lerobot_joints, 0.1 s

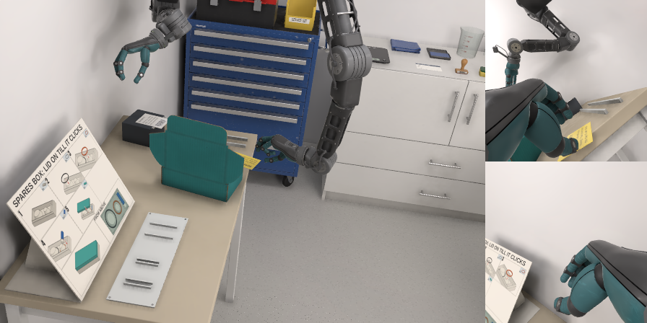R joints -17 19 -36 130 -48 -78 99, 409 -156 329, 53 14 -84, 59 -77 25, 26, tips 15 27 125, 21 67 125, 4 67 125, -13 68 121. L joints 28 36 -133 55 36 76 -7, 117 181 43, 2 -73 -68, -2 68 -73, 31, tips 14 -24 125, 24 -70 125, 6 -69 125, -10 -40 66. Torso joints 681. Base. Camera 1651 838 1017, -77 -37 -52, -48 87 9
{"right_j1.pos": -17.4, "right_j2.pos": 19.3, "right_j3.pos": -35.8, "right_j4.pos": 130.2, "right_j5.pos": -47.9, "right_j6.pos": -77.8, "right_j7.pos": 98.9, "right_grip.pos": 27, "right_thumb_x.pos": 15.3, "right_thumb_y.pos": 26.6, "right_thumb_z.pos": 124.7, "right_index_x.pos": 20.8, "right_index_y.pos": 67.2, "right_index_z.pos": 125.5, "right_middle_x.pos": 3.7, "right_middle_y.pos": 67.4, "right_middle_z.pos": 125.4, "right_ring_x.pos": -12.5, "right_ring_y.pos": 67.7, "right_ring_z.pos": 121.5, "left_j1.pos": 28.1, "left_j2.pos": 36.1, "left_j3.pos": -133.3, "left_j4.pos": 55.4, "left_j5.pos": 36.3, "left_j6.pos": 75.5, "left_j7.pos": -7.1, "left_grip.pos": 33, "left_thumb_x.pos": 14.5, "left_thumb_y.pos": -23.5, "left_thumb_z.pos": 124.5, "left_index_x.pos": 23.7, "left_index_y.pos": -70.2, "left_index_z.pos": 125.4, "left_middle_x.pos": 6.3, "left_middle_y.pos": -69.3, "left_middle_z.pos": 124.8, "left_ring_x.pos": -10.0, "left_ring_y.pos": -40.0, "left_ring_z.pos": 66.3, "t1.pos": 680.8, "forward.pos": 0.0, "left.pos": 0.0, "turn_left.pos": 0.0}

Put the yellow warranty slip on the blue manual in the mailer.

{"right_j1.pos": -17.3, "right_j2.pos": 19.2, "right_j3.pos": -35.8, "right_j4.pos": 130.4, "right_j5.pos": -47.8, "right_j6.pos": -78.0, "right_j7.pos": 98.6, "right_grip.pos": 27, "right_thumb_x.pos": 15.2, "right_thumb_y.pos": 26.7, "right_thumb_z.pos": 124.7, "right_index_x.pos": 21.1, "right_index_y.pos": 67.0, "right_index_z.pos": 125.5, "right_middle_x.pos": 4.2, "right_middle_y.pos": 67.4, "right_middle_z.pos": 125.5, "right_ring_x.pos": -12.5, "right_ring_y.pos": 67.3, "right_ring_z.pos": 121.5, "left_j1.pos": 23.6, "left_j2.pos": 34.2, "left_j3.pos": -127.5, "left_j4.pos": 49.1, "left_j5.pos": 32.4, "left_j6.pos": 76.7, "left_j7.pos": -4.3, "left_grip.pos": 33, "left_thumb_x.pos": 14.6, "left_thumb_y.pos": -23.6, "left_thumb_z.pos": 124.5, "left_index_x.pos": 23.7, "left_index_y.pos": -70.7, "left_index_z.pos": 126.2, "left_middle_x.pos": 6.3, "left_middle_y.pos": -69.7, "left_middle_z.pos": 125.1, "left_ring_x.pos": -9.9, "left_ring_y.pos": -40.0, "left_ring_z.pos": 66.3, "t1.pos": 679.3, "forward.pos": 0.0, "left.pos": 0.0, "turn_left.pos": 0.0}
